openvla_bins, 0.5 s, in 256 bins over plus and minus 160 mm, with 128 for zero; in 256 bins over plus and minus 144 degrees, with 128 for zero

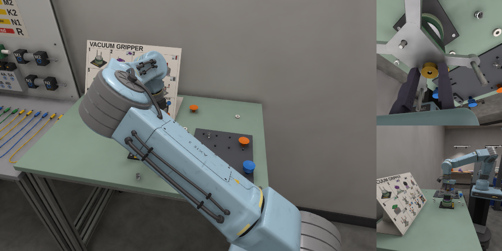R -114 -20 847, -1 77 63, 58 -51 63, 31. Base. Camera 651, 2 -78 -62

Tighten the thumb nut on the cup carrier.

117 128 129 129 86 94 113 128 128 128
